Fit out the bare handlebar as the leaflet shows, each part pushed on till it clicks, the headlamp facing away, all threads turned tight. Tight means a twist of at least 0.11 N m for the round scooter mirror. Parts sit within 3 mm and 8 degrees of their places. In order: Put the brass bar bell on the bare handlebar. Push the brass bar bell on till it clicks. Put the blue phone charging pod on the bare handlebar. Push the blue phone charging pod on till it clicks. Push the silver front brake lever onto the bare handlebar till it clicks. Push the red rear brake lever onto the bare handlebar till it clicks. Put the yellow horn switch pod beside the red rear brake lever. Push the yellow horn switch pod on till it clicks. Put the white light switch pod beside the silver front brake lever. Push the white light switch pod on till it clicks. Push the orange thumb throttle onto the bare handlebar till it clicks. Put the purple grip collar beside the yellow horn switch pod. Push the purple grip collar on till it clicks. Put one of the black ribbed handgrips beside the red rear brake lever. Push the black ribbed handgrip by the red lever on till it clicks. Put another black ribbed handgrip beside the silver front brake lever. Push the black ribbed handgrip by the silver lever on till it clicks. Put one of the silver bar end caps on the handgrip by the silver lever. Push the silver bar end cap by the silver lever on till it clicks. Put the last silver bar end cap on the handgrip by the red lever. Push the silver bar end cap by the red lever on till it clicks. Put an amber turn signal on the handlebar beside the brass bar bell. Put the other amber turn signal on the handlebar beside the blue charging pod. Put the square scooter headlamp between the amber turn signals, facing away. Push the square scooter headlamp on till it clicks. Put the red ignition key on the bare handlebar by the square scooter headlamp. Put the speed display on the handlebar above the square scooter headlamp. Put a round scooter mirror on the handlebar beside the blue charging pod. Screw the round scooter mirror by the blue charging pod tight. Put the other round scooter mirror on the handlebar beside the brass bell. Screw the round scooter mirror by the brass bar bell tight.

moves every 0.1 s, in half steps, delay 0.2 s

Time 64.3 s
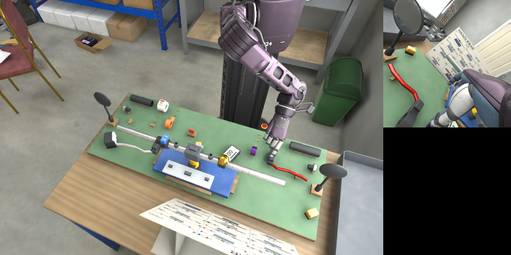C553 R566687366481597487463480409051t512496604i513582605m505537562r492534555l482533550e534602398

R515524511e534514498
hold
hold
hold
hold
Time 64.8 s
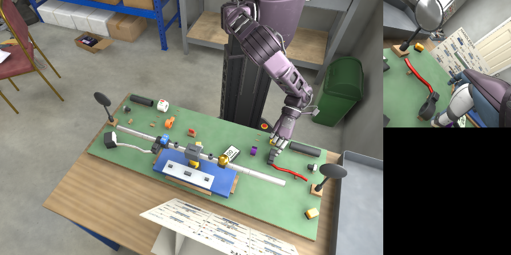C553 R570692369478596485462478410051t512496604i513582605m505537562r492534555l482533550e544605398

R502526496
R501552494
R499562493
R497552496e513538495
R499532502e510522498
